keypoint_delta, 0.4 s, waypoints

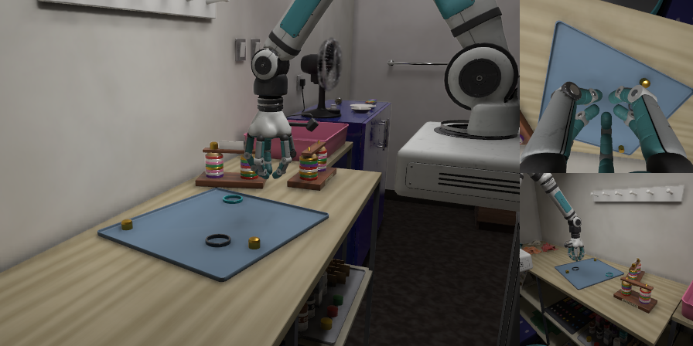R 24 295 1074, 0 100 0, -91 0 -42, 26, tips 0 -24 144, 19 -6 144, 12 16 144, -12 16 144, -19 -6 144. Base. Camera 443, 0 27 96, 100 0 0

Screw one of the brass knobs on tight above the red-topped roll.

R466557404506501513494501485t500497502i507497503m504506503r495506503l493497503 B500500500
